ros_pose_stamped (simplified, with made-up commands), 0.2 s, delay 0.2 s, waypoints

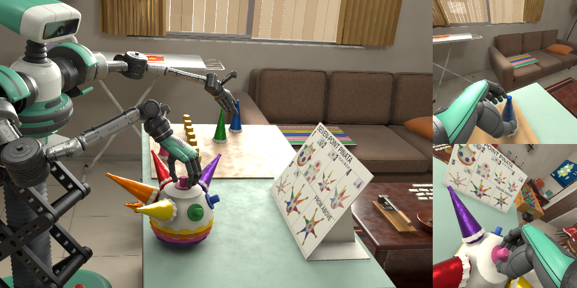R 598 -141 187, 0 0 -100, 100 6 0, 30, tips 15 23 124, 21 69 126, 4 68 125, -12 70 121, -28 73 110. L 535 778 110, 55 17 -82, 29 -96 0, 52, tips 15 -14 124, 21 -81 126, 4 -80 125, -12 -82 122, -27 -81 109. Base. Camera 977 -1318 801, -22 90 -37, 96 27 7
right_pose: {position: {x: 0.5976, y: -0.1406, z: 0.1874}, orientation: {x: 0.686, y: 0.727, z: 0.001, w: 0.001}}
right_gripper: {position: 0.0303}
right_thumb: {thumb_x: 0.0147, thumb_y: 0.0230, thumb_z: 0.1240}
right_index: {index_x: 0.0209, index_y: 0.0685, index_z: 0.1255}
right_middle: {middle_x: 0.0037, middle_y: 0.0681, middle_z: 0.1251}
right_ring: {ring_x: -0.0125, ring_y: 0.0695, ring_z: 0.1213}
right_little: {little_x: -0.0280, little_y: 0.0732, little_z: 0.1096}
left_pose: {position: {x: 0.5347, y: 0.7777, z: 0.1100}, orientation: {x: -0.942, y: -0.141, z: -0.300, w: 0.046}}
left_gripper: {position: 0.0519}
left_thumb: {thumb_x: 0.0151, thumb_y: -0.0137, thumb_z: 0.1242}
left_index: {index_x: 0.0212, index_y: -0.0811, index_z: 0.1256}
left_middle: {middle_x: 0.0044, middle_y: -0.0800, middle_z: 0.1250}
left_ring: {ring_x: -0.0124, ring_y: -0.0816, ring_z: 0.1220}
left_little: {little_x: -0.0274, little_y: -0.0810, little_z: 0.1091}
base: {forward: 0.0000, left: 0.0000, turn_left: 0.000}

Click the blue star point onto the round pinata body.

right_pose: {position: {x: 0.5980, y: -0.1399, z: 0.1879}, orientation: {x: 0.686, y: 0.727, z: -0.002, w: -0.003}}
right_gripper: {position: 0.0188}
right_thumb: {thumb_x: 0.0147, thumb_y: 0.0269, thumb_z: 0.1240}
right_index: {index_x: 0.0209, index_y: 0.0601, index_z: 0.1255}
right_middle: {middle_x: 0.0037, middle_y: 0.0602, middle_z: 0.1251}
right_ring: {ring_x: -0.0125, ring_y: 0.0632, ring_z: 0.1213}
right_little: {little_x: -0.0270, little_y: 0.0644, little_z: 0.1096}
left_pose: {position: {x: 0.5415, y: 0.7794, z: 0.0876}, orientation: {x: -0.942, y: -0.142, z: -0.300, w: 0.043}}
left_gripper: {position: 0.0391}
left_thumb: {thumb_x: 0.0152, thumb_y: -0.0199, thumb_z: 0.1242}
left_index: {index_x: 0.0212, index_y: -0.0732, index_z: 0.1256}
left_middle: {middle_x: 0.0044, middle_y: -0.0726, middle_z: 0.1250}
left_ring: {ring_x: -0.0124, ring_y: -0.0732, ring_z: 0.1220}
left_little: {little_x: -0.0275, little_y: -0.0724, little_z: 0.1090}
base: {forward: 0.0003, left: 0.0001, turn_left: 0.000}
